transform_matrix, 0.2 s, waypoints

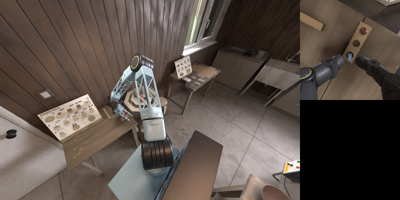R 659 -192 97, 4 -17 -98, -97 -22 0, 19, tips 0 -22 176, 30 123 159, 0 20 179, -30 125 157. Base. Head -52 46. Camera -10 139 1031, 42 -55 -72, -79 -61 0
matrix: 0.220 -0.975 0.043 0.659 -0.959 -0.224 -0.175 -0.192 0.180 -0.003 -0.984 0.097; gripper: 0.019; thumb: 0.000 -0.022 0.176; index: 0.030 0.123 0.159; middle: 0.000 0.020 0.179; ring: -0.030 0.125 0.157
base: 0.000 0.000 0.000
head: -0.913 0.803

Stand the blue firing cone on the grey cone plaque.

matrix: 0.220 -0.975 0.043 0.658 -0.959 -0.224 -0.175 -0.189 0.180 -0.003 -0.984 0.085; thumb: 0.000 -0.023 0.176; index: 0.030 0.125 0.157
